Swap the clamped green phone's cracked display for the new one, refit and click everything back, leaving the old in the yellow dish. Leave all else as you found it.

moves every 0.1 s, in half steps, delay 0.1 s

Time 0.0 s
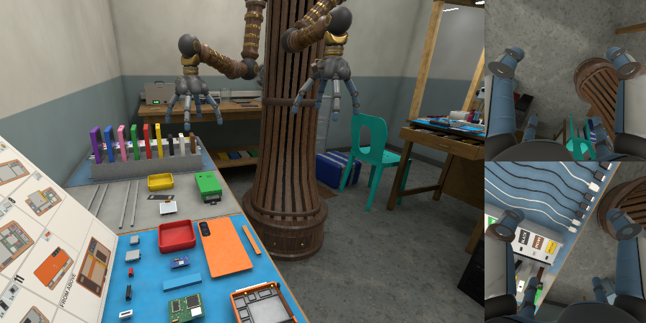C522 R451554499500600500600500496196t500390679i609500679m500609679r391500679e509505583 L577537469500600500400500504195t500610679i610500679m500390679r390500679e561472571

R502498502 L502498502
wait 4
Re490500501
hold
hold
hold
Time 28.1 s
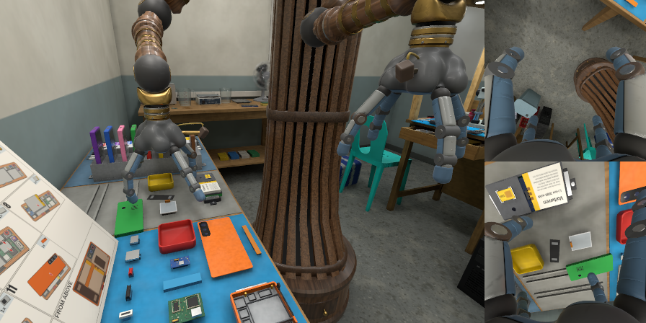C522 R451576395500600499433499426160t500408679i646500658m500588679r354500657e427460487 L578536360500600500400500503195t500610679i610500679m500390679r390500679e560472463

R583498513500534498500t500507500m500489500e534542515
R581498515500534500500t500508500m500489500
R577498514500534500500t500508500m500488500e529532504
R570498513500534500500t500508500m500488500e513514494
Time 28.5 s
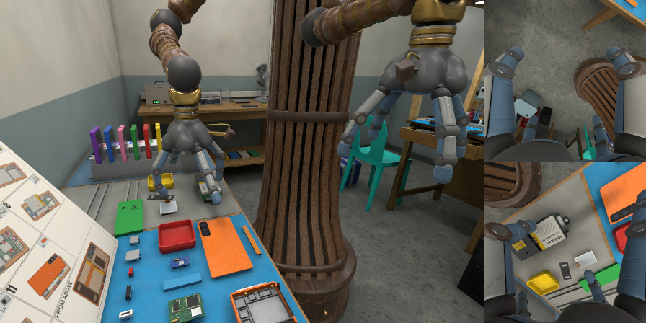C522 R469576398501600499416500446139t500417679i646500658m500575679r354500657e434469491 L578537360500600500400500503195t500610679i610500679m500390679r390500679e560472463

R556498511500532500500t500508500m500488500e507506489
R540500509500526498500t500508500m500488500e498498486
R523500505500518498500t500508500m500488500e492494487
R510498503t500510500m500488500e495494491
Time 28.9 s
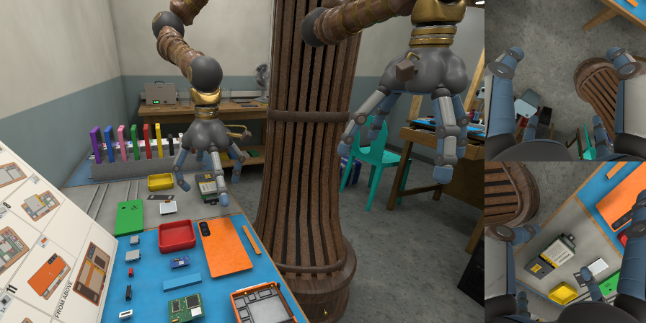C522 R479576399501600498406500466114t500427679i646500658m500561679r354500657e436471489 L578537360500600500400500502195t500610679i610500679m500390679r390500679e560472463

Rt500511500m500488500
Rt500512500m500494500
Rt500512500m500495500
Rt500513500
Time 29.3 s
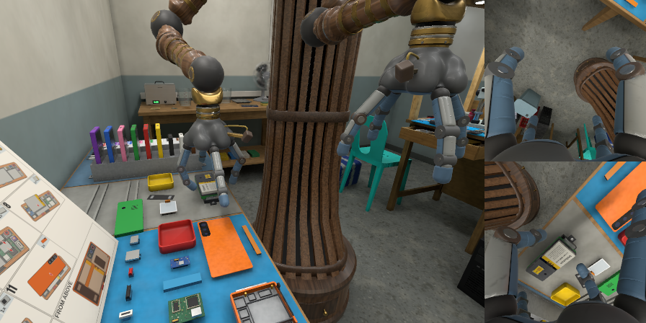C522 R480576399501600498405500468089t500441679i646500658m500549679r354500657e435471489 L578537360500600500400500503195t500610679i610500679m500390679r390500679e560472463

Rt500502499m500496499
Rt500505498i498500501m500491497r503500503
Rt500505500i500500499m500500499r499500500
Rt500507499i499500500m500495499r501500501
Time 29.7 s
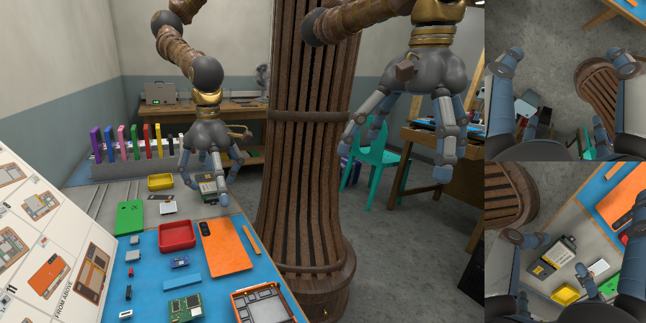C522 R480576399501600498405501468074t500449678i644500659m500543677r355500658e435471489 L578537360500600500400500503195t500610679i610500679m500390679r390500679e560472463

Rt500508498i495500505m500491497r507500506
R502506502t500500501i501500499m500502501r499500499
R500522502t500498501m500506502
R500530502500500502500m500509503
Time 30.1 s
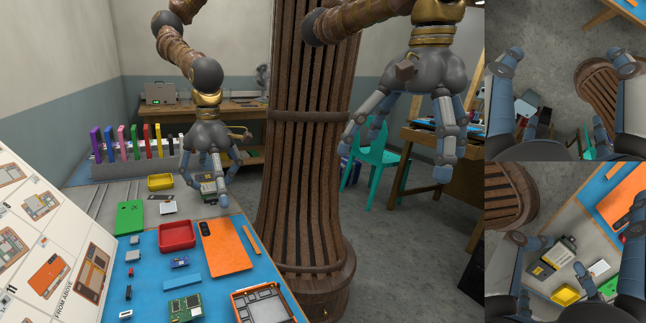C522 R480577399501600498405501468066t500455678i643500660m500540677r357500660e436471488 L578537360500600500400500503195t500610679i610500679m500390679r390500679e560472463

R500530502i505500496
R502520502i505500496
R504508501498500500500
R502500502i503500497
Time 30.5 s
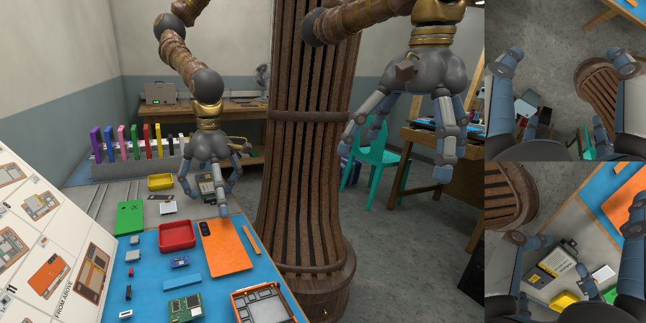C522 R480583399500600499405500468074t500453679i644500659m500547679r354500657e438473488 L578537360500600500400500503195t500610679i610500679m500390679r390500679e560472463

hold
hold
Rt500505500m500494500
Rt500511500m500488500
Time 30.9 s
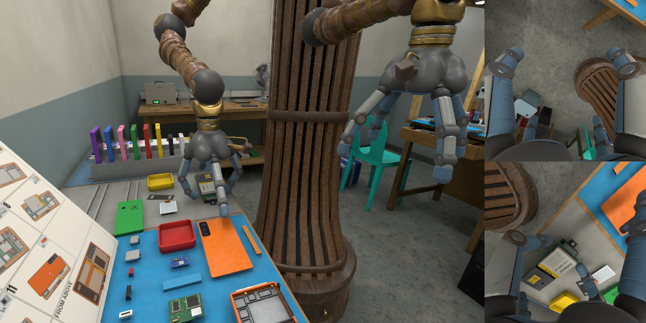C522 R480583399500600498405500468074t500453679i646500658m500547679r354500657e438473488 L578537360500600500400500503195t500610679i610500679m500390679r390500679e560472463

Rt500511500m500488500
Rt500504499i499500501m500493498r501500501
Rt500516493i495500504m500476488r505500505
Rt500529484i492500506m500458474r507500506
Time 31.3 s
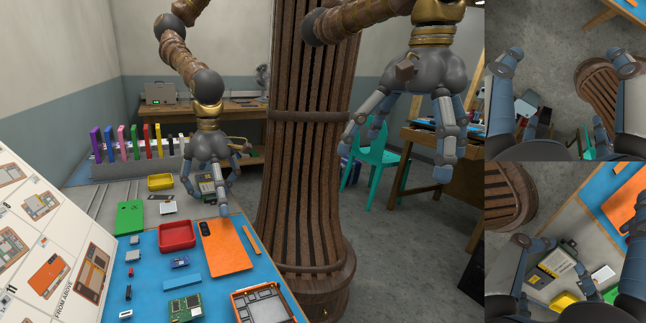C522 R480583399500600498405500468057t500461679i645500658m500538679r354500658e438473488 L578537360500600500400500503195t500610679i610500679m500390679r390500679e560472463

Rt500536478i492500506m500450465r508500506
Rt500536478i492500506m500450465r508500506
Rt500536478i492500506m500449464r508500506
Ri492500505r508500505
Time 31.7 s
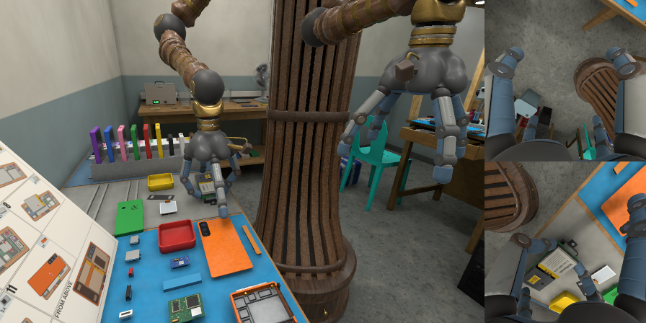C522 R480583399500600498405500468053t500464677i636500665m500536678r364500665e438473488 L578537360500600500400500503195t500610679i610500679m500390679r390500679e560472463

R500496500i492500505r508500505
Ri492500505r508500505
Ri492500505r508500505
Ri492500504r508500505
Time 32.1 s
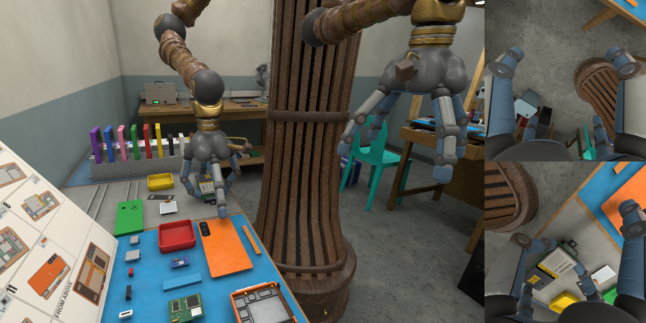C522 R480583399500600498405500468053t500464677i626500671m500536678r370500670e438473488 L578537360500600500400500503195t500610679i610500679m500390679r390500679e560472463

Ri491500504r508500505
hold
R502492500
R502490500
